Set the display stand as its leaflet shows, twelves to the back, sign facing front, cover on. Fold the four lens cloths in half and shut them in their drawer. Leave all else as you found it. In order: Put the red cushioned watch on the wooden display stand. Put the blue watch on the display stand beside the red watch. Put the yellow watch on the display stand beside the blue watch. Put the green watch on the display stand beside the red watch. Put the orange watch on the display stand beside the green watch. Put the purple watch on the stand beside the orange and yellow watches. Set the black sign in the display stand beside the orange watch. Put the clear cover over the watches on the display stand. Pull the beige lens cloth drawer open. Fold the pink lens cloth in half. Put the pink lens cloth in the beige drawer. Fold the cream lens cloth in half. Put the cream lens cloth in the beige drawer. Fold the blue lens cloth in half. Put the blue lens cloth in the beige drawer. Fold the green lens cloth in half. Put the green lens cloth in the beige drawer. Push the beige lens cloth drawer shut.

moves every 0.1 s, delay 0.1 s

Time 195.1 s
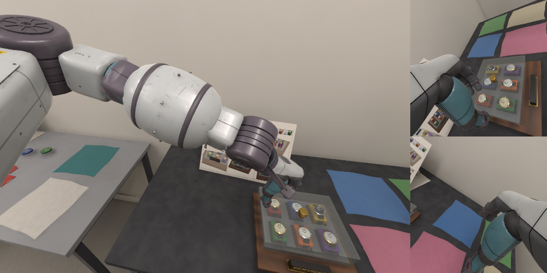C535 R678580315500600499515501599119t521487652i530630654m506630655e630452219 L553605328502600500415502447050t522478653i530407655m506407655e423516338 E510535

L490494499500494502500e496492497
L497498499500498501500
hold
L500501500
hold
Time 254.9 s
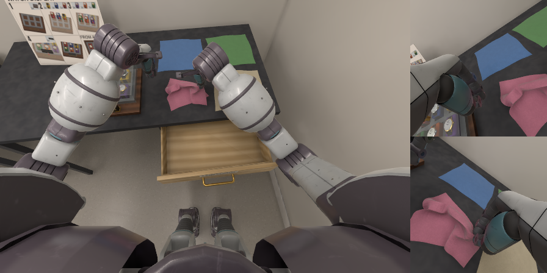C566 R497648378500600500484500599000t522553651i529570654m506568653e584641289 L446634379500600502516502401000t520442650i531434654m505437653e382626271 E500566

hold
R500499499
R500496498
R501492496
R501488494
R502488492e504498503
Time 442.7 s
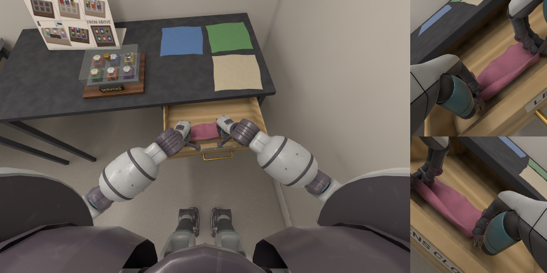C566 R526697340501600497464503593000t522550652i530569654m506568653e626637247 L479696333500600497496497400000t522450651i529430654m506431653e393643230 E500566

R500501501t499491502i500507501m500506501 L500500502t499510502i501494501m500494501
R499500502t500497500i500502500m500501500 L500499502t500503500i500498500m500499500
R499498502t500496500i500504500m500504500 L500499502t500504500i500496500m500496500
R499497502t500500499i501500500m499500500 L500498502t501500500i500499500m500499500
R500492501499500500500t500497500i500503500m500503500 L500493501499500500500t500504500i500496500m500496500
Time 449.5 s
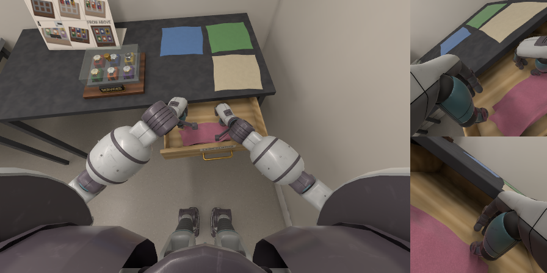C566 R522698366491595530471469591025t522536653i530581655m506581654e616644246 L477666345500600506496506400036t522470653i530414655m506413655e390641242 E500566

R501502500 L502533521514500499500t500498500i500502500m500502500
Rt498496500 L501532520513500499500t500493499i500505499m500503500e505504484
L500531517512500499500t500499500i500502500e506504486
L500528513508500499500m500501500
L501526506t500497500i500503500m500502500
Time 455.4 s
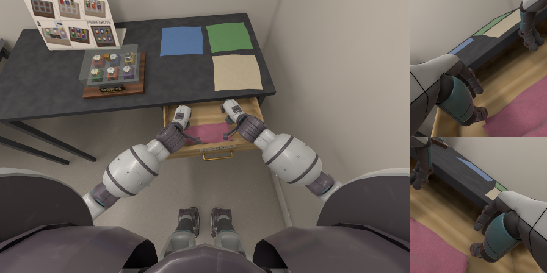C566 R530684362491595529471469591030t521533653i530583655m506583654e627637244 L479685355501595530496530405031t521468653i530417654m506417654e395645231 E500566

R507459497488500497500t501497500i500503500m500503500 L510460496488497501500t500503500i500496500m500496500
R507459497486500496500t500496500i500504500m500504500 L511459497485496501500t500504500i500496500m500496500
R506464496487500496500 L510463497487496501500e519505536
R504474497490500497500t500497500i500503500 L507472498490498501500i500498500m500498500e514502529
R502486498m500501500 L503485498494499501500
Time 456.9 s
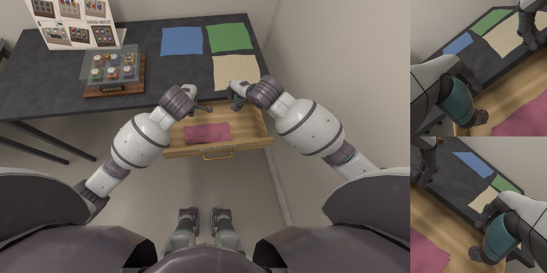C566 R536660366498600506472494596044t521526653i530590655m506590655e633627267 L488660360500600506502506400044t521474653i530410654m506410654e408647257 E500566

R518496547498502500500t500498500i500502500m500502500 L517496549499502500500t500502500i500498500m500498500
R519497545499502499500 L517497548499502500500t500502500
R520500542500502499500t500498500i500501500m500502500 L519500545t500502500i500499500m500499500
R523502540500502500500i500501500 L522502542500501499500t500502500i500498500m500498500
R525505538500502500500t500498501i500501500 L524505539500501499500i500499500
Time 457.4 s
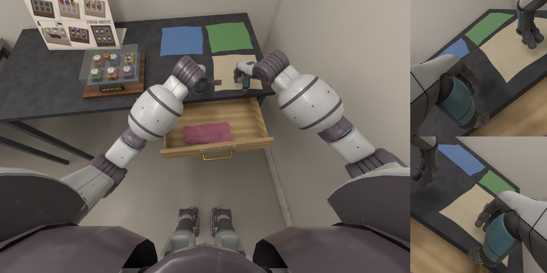C566 R545659390500600503475497597049t521523653i530593655m506593655e630623280 L496659385499600503499503400049t521477653i530407654m506407654e420644278 E500566

R526505537500502500500i500501500m500501500 L525505539501502500500t500502500i500499500
R526505536t500499500i500501500 L525506539501502500500i500499500e521487531
R526505537500502500500i500501500 L525506539m500499500e512478537
R526505537t501499500i500501500m500501500 L524505539500501499500e513477536
R524505536501502500500i500501500 L523505539t500501500i500499500m500499500e521480531
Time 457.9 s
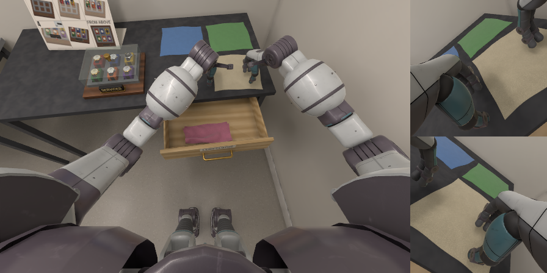C566 R558662409500600501478499597052t521522653i530594655m506595655e627619289 L508662405499600502496502400053t521479653i530405654m506405654e432637295 E500566

R523506533i500501500m500501500 L522507536500502499500e526485524
R521505529500501500500t500499500 L521505532e525487520
R515502520 L514502522501501500500
R507502509 L507502510
L501501503
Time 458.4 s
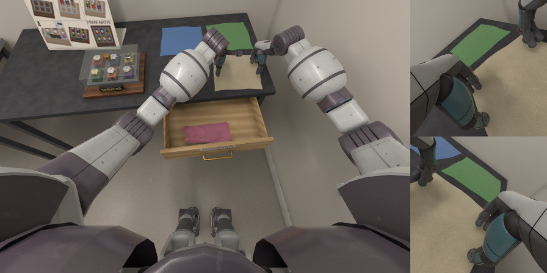C566 R568664426499600501480499598055t522520653i530595655m506596655e624615297 L518664423500600500494500400055t521480653i530404654m506404654e443628309 E500566

hold
hold
hold
hold
R500500501
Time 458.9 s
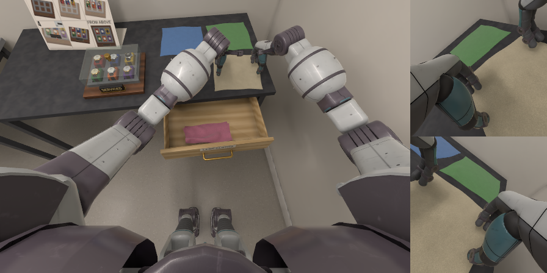C566 R569664427500600501480499598055t521520653i530595655m506596655e624616298 L518664424500600501494501400055t521480653i530404654m506404654e444628309 E500566

R499503501 L501503500
R497508500 L503508501
R496512500499500500500 L503511501
R498511500 L502510501
R499507501 L501507500
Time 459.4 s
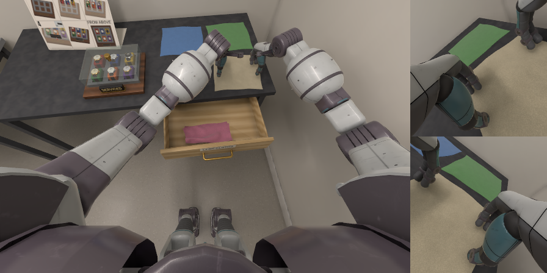C566 R568667427500600501480499598055t521520653i530595655m506596655e623617298 L519667424500600501494501400055t521480653i530404654m506404654e445628309 E500566

R500505500 L500505500
R500503499 L500503499
hold
R501502500
hold
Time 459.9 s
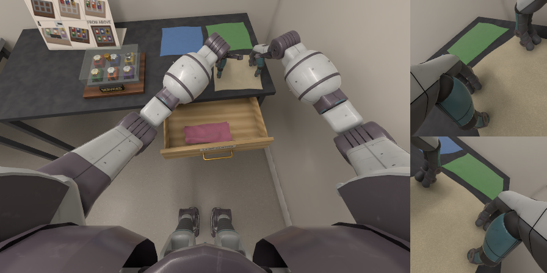C566 R568669427500600501480499598055t522520653i530595655m506596655e622617298 L519669424500600501494501400055t521479653i530404654m506404654e445629308 E500566

hold
Lt500501501
R500502500t500502500i500498500m500498500 Lt500499500i500501500m500502500
R500502501t500505499i500497499 L500502501t501497500i500502500m500501500
R500502502t500511499i500494499m500496499 L500502502t501490499i500506500m500503500
R500502503501500500500t501518498i499490499m500494499 L500502503501500500500t502483498i500510499m500505499
R500502504t501519497i499489499m500494499 L501502504t502480497i500511499m500506499
Rt501517497i500490499m500493499 L501502504t501483497i500510498m500507499
R499502504501500500500t501513497i500492499m500493499 L500501504t501488497i500508498m500507499
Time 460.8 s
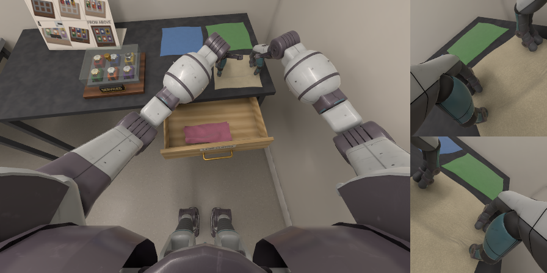C566 R568669428500600501480499598033t522534652i529584653m506590654e621617298 L519669425500600501494501400034t522466652i530415654m506409654e446629309 E500566

Rt500506499m500494499 L500501503501500500500t500493499m500507500
R500501502501500500500t500501500m500495500 L500500502i500504500
Rt499497502i500500501 L501500502m500504500
R500500502 L501501502m500504500
R499501503t499497501m500498500 L500501503501500499500t499501501
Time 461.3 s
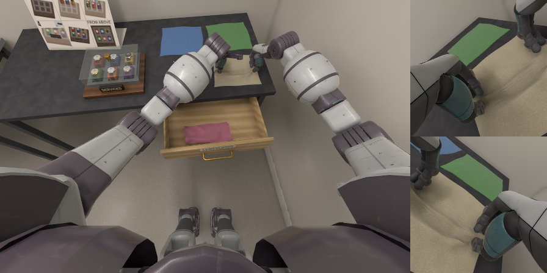C566 R568670429500600502480498598015t523544650i529577653m506582653e621617298 L519669426500600502494502400013t523454650i530424652m506417653e446628309 E500566

R499501503501500500500t499499501i500499500m500497500 L500501503t500500501i500501501m500503500
R500502503i500498500 L500501503t500498500i500503500m500503500
R500502503 L500501503t500498500i500502500
Rt499493501i500504501m500502501 L500501503t499500500
Rt499493501 Lt499503501i500498501
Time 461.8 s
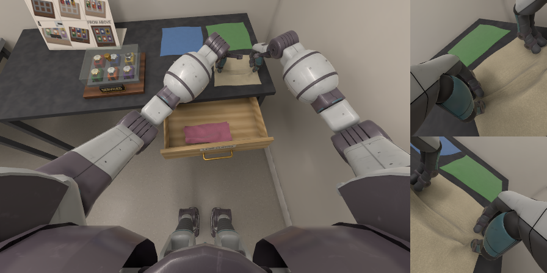C566 R567669430500600503480497598016t522541652i529576653m506579653e620617299 L519670428501600503494503400009t523454651i530426653m506422653e446628310 E500566

Rt498492502 Lt499504502m500500501
Rt498493502 Lt499504501i500497501m500499501
Rt499497501i500499500m500499500 Lt499504501
R501504500501500500500t499500500 L500502501501500501500t499504501
R501503501t500505499i500496499m500498499 L500502502t499505502i500499501m500500501
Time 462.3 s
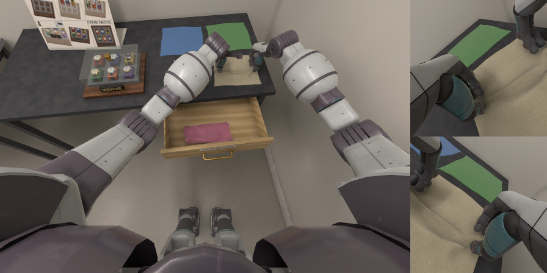C566 R567669431499600503480497598022t522538653i529580654m506581654e620617300 L520669428501600503494503400013t523456651i530423654m506422654e446628310 E500566

R501503502502500500500t500511497i500493498m500497499 L500502502502500500500t499503501
R501503504t500511497i500493498m500497499 L499503502t500496499i500504499m500502499
R501503504502500501500t501513496i500493498m500496499 L499504502t501488497i500509497m500505498
R500502504502500501500t501511497i500494499m500496499 L499504503501500500500t501485496i500511497m500506498
R500501504 L499503504502500500500t501486496
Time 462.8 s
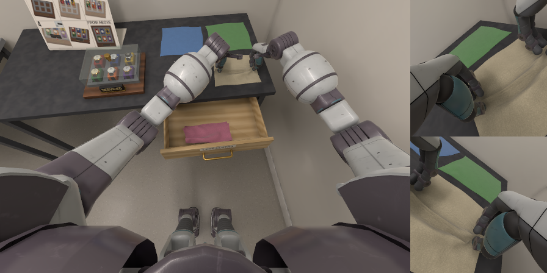C566 R567670431499600505480494598005t523548650i529571652m506577653e620618299 L519669429501600505494505400009t522455652i530427653m506424653e446628310 E500566

R500501504502500500500t500506498i500496499m500497499 L499502503502500500500m500503499
R500501503t500507498i500495498m500497499 L500502503502500500500t500494498i499504499m500503500
R500501502502500500500m500497500 L500501502502500500500
L500501502t501494498i500505498m500502500
Rt500507498i500494498m500498500 Lt501493498i500506498m500502500
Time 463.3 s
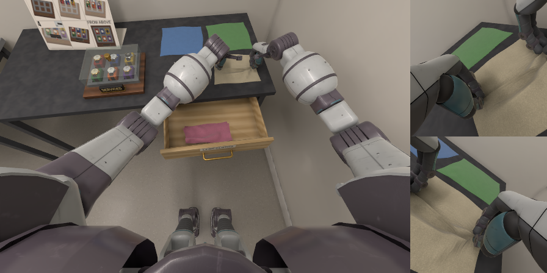C566 R567669433498600508480491598000t523552649i530570652m506572652e620618298 L519670430500600508494508401000t522445649i529431653m506430652e446629309 E500566

Ri500493498
L500501500i500507498
Rt501507498m500498500 Lt501493498m500502500
Ri500493498 Lt502492497m500502499
Rt501508498i500492498 Li499508497
Rt501508497m500498499
Rt501509497i499491497m500497499
hold
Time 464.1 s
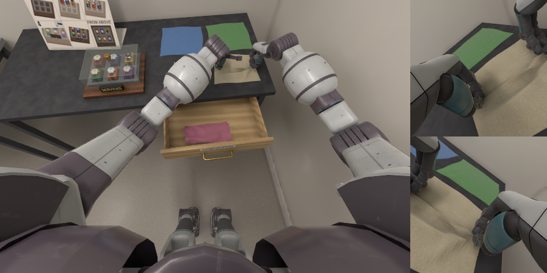C566 R567669433498600509480491598000t523553650i530570653m506570652e620618298 L519670430500600509494509401000t522444650i530431653m506433652e446629309 E500566

hold
Rt501510497
R500501500i500491497 L500500500
R500497500 L500496500
R500493500i500490496m501497499 L500492501
R500490501t501510496 L500489501
R500490500 L500490500
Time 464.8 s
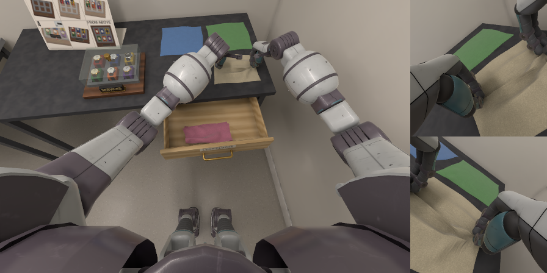C566 R567667432498600509480491598000t522554651i530569653m506568652e620618298 L519667430500600509494509401000t522444650i530431653m506434652e446628309 E500566

R500491500i499490497 L500491499m500501500
R500492500 L500492500
Lt500508504i500498502m500498503
Rt501510496m500497499 Lt500506504i500500502m500501503
Lt500504503i500502501m500502502
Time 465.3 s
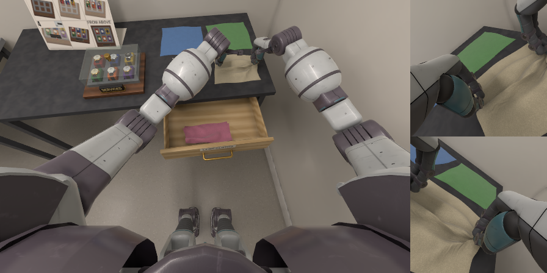C566 R567663433498600509480491598000t522555650i530566653m506568652e621617299 L519663430500600509494509401000t521448652i530430654m506433654e445627310 E500566

Lt500499501i500506500m500503500
Ri500492497 Lt501493498i500506498m500503498
Lt501490496i500507497m500503498
R500500500 L500500499t501494497i500503498m500501499
R500500500499500500500t502509497 L500500498499500500500t500499499i500501499m500498500
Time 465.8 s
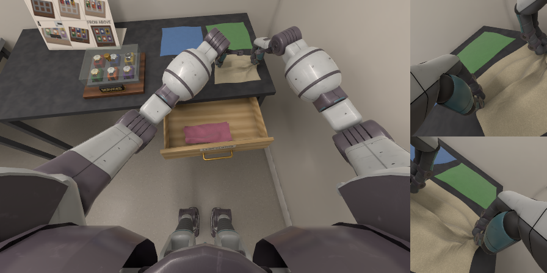C566 R567664433498600509480491598000t521555650i530567653m506568653e621617299 L519664430500600509494509401000t521448653i530434654m506437653e445627310 E500566

R500499500 L500500498t500506501i500496500m500493501
R500499500499500500500 L500500498499500500500t500504501i500498500m500495501
R500498500499500500500t503509497m500497499 L500500498498500500500t500507501i500495501m500494501
R500498500499500500500 L499499498t500503500i500498500m500498500
R500498500499500500500t503510496 L499499498498500500500t500505500i500495500m500495500
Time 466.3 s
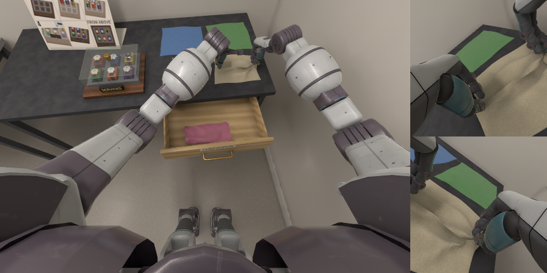C566 R567663433498600507480493598000t520555650i530567653m506567653e621616299 L519663429501600506494506400004t521454653i530430655m506429655e445627310 E500566

R500499500498500499500i499491496m500497499 L500500497t500501500i500499500m500499500
L500499498499500500500t500504500i500496500m500496500
R499498501499500500500i499491497 L500499498499500500500t500502500i500499500m500499500
R500499500499500500500 L500500498498500500500t500505500i500495500m500495500
R500498500499500500500t502494503i500501501m500501502 L500500497t501502500i500499500m500499500
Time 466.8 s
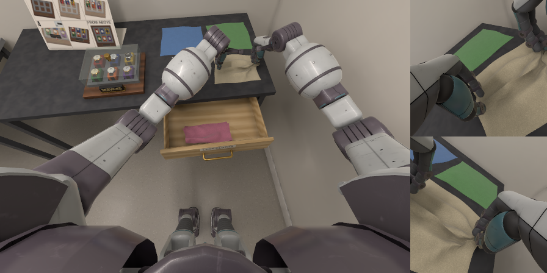C566 R567662433499600505480495598000t520556650i530567654m506566652e620616301 L519663428501600504494504400012t521458653i530426654m506426654e445627310 E500566

R500499500499500500500t502495503i500497501m500499502 L500500497499500501500t501504500i500496500m500496500
R500499500499500500500t502497503m500498502 L500502497t500501500i500499500m500499500
R500498500499500500500t501501501i500494499m500495500 L501503498t500504500i500495500m500495500
R500498500498500500500t501504500i500494499m500495500 L500504498t500502500i500498500m500498500e497500500
Rt501505499m500498499 L500504498t500505500i500496500m500496500
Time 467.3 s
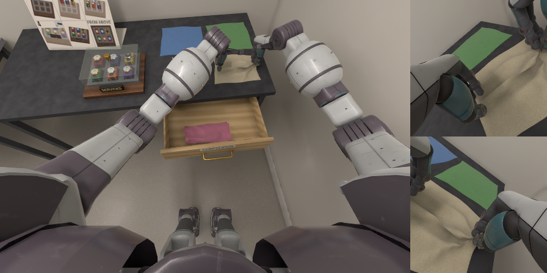C566 R567661433499600503480497598000t520551654i530565655m506563655e620615302 L519664426500600503494503400022t521463653i530421654m506420654e445627310 E500566

R499498501t502513496i499490497m500496498 L500503498t500502500i500499500m500499500
Rt503520492i499485494m501494496 L500504497t500504500i500496500m500496500
Rt501500500i500500499m500502500 L500504498t500507500i500493500m500493500
L500505499t500510500i500490500m500490500
Rt501500500 L500507500t500510500i500490500m500490500
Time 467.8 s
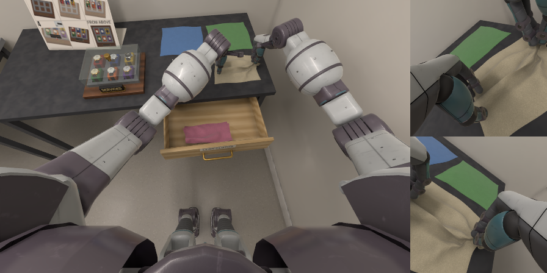C566 R567661433499600502480498598000t520552653i531564655m506563654e620614302 L519666425500600503494503400036t521470653i530414654m506414654e445628309 E500566

Rt502507498i499495498m500499499 L500508500
Rt502509497i499493498m500497499 L500507500
Rt502510497m500497499 L500506500
Rt502508498 L500505500
Rt502504498i500496498m500499499
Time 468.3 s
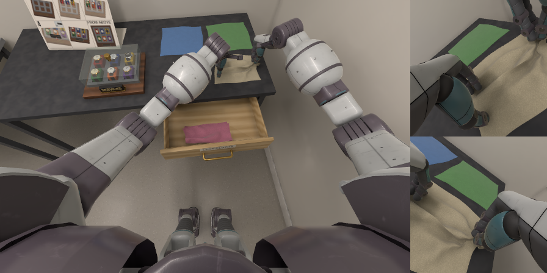C566 R567660433499600502480498598000t520553653i530565655m505563654e620614302 L519669425500600503494503400052t521478653i530406654m506405654e445629308 E500566

Rt502502500i500497499m501500500
Rt502504499i499496499
Rt502508498i499494498m500498499 Lt501501500
Rt501504498i499496498m500499499
Rt501502499i500497499
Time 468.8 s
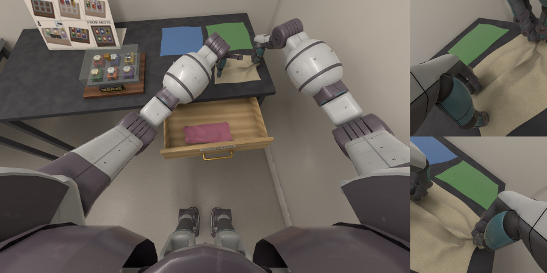C566 R567661433499600502480498598000t520552653i530565655m506563654e620614303 L519669425500600503494502400052t521478653i530406654m506405654e445629309 E500566

Rt502506498i500495498
Rt503511497i500492497m500497499
Lt501501501
Rt502508497i499494497m500498499
Rt502506498i499495498m500499499
Rt502507498i499494498 Lt501502500
Rt503511496i499491497m500497499
Rt502510497i500492497m500497499
Rt502508497i500493497m500498499
Rt502506498i500494498
Rt502508498i499494498 Lt502502500
